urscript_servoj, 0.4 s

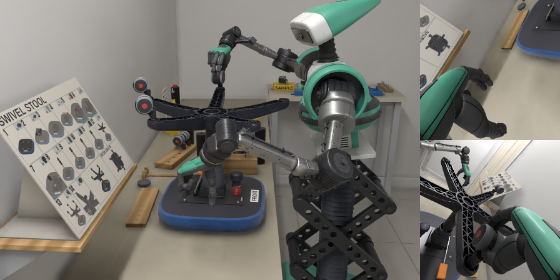R joints 90 72 -59 115 127 -60 -32, 432 -135 456, 14 36 -92, 26 89 39, 41, tips 12 29 122, 24 84 125, 7 86 126, -10 43 56, -22 42 51. L joints 17 57 28 83 78 -96 -49, 437 543 260, 1 0 -100, -82 57 -1, 72, tips 15 -3 124, 24 -90 125, 7 -90 125, -10 -40 66, -21 -39 59. Torso joints 247. Base. Camera 295 1596 777, 10 -94 -32, -100 -10 -2
servoj([1.5779, 1.2566, -1.0230, 2.0030, 2.2189, -1.0490, -0.5523]) # right
rq_move(147) # right
set_thumb([0.012, 0.029, 0.122]) # right
set_index([0.024, 0.084, 0.125]) # right
set_middle([0.007, 0.086, 0.126]) # right
set_ring([-0.010, 0.043, 0.056]) # right
set_little([-0.022, 0.042, 0.051]) # right
servoj([0.2962, 0.9956, 0.4904, 1.4533, 1.3693, -1.6682, -0.8570]) # left
rq_move(63) # left
set_thumb([0.015, -0.003, 0.124]) # left
set_index([0.024, -0.090, 0.125]) # left
set_middle([0.007, -0.090, 0.125]) # left
set_ring([-0.010, -0.040, 0.066]) # left
set_little([-0.021, -0.039, 0.059]) # left
set_torso([0.247])
set_base([0.000, 0.000, 0.0000])

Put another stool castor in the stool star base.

servoj([1.5757, 1.2497, -1.0129, 2.0000, 2.2120, -1.0589, -0.5412]) # right
rq_move(186) # right
set_thumb([0.020, 0.066, 0.104]) # right
set_index([0.021, 0.054, 0.119]) # right
set_middle([0.005, 0.053, 0.116]) # right
set_ring([-0.011, 0.044, 0.055]) # right
servoj([0.2977, 0.9973, 0.4915, 1.4550, 1.3706, -1.6701, -0.8548]) # left
set_middle([0.007, -0.091, 0.125]) # left
set_ring([-0.010, -0.040, 0.065]) # left
set_little([-0.022, -0.039, 0.059]) # left
set_base([0.000, 0.000, -0.0004])
